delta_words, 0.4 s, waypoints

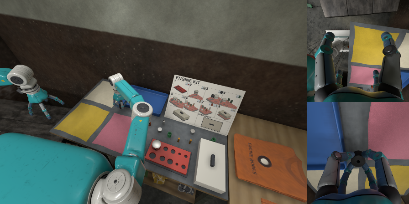R -200 717 646, 0 100 0, -92 0 -40, 29, tips 0 -20 123, 21 0 123, 0 22 123, -21 0 123. L -553 580 490, 0 100 0, -54 0 84, 126, tips 0 73 123, 73 0 123, 0 -73 123, -73 0 123. Base. Camera 782, 2 72 69, 100 -3 0

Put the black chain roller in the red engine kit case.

R right 35 up 22 near 52 close 15t500509497i486500494m500487495r514500494 L right 0
